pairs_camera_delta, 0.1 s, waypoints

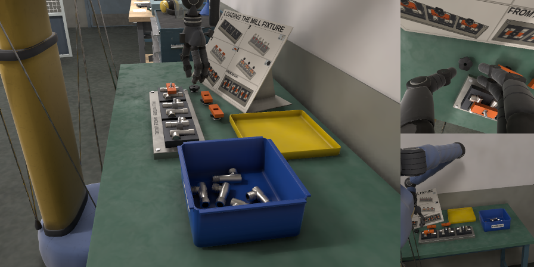R -26 -216 1213, 0 88 47, 50 41 -76, 47, tips 0 -35 177, 15 34 178, -15 34 179. Base. Camera 456, 0 -88 -47

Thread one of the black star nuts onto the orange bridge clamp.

position x=+2 y=+3 z=+5 rotation rx=+0.6 ry=-5.1 rz=-2.1 grip=+1 thumb thumb_x=+0 thumb_y=+0 thumb_z=+0 index index_x=+0 index_y=+0 index_z=+0 middle middle_x=+0 middle_y=+0 middle_z=+0 | base forward=+0 left=+0 turn_left=+0.0
